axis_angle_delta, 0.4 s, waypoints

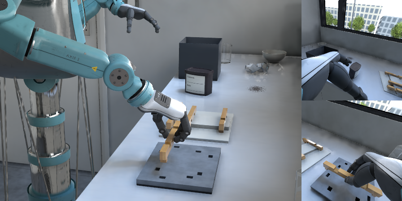R 366 -452 85, 13 40 -91, 95 -31 0, 11, tips 15 33 125, 22 60 125, 4 60 125. L 354 236 243, 23 -74 -63, -96 -29 -1, 96, tips 15 12 123, 21 -106 124, 4 -106 125. Base. Camera 221 -1400 472, 9 95 -30, 100 -10 0

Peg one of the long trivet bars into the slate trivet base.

right position: -0.2 -0.4 -2.8; rotation: -0.37 0.91 -0.20 0.2; gripper: 0.0; thumb: 0.0 0.3 0.0; index: 0.0 -0.2 -0.1; middle: 0.0 -0.1 -0.1
left position: 0.0 0.0 0.0
base: 0.0 0.0 0.0
